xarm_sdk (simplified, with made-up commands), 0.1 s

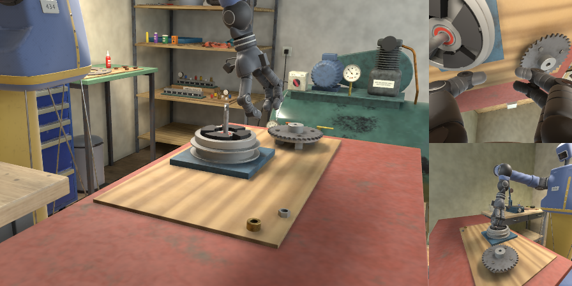R 885 -162 132, 33 3 -94, 35 92 16, 52, tips 0 -38 162, 15 36 162, -15 37 163. Camera 1044 -1259 374, -25 92 -29, 96 27 3
arm.set_servo_cartesian([885.2, -161.8, 131.8, 170.7, 17.0, 156.3])
arm.set_gripper_position(290)
arm.move_thumb(0.0, -38.1, 161.9)
arm.move_index(15.2, 36.0, 162.3)
arm.move_middle(-15.2, 36.5, 162.5)

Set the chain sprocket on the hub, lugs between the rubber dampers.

arm.set_servo_cartesian([910.5, -113.7, 131.2, 170.9, 15.7, 155.3])
arm.set_gripper_position(285)
arm.move_thumb(0.0, -37.7, 161.5)
arm.move_index(15.2, 36.5, 162.8)
arm.move_middle(-15.2, 37.1, 163.0)
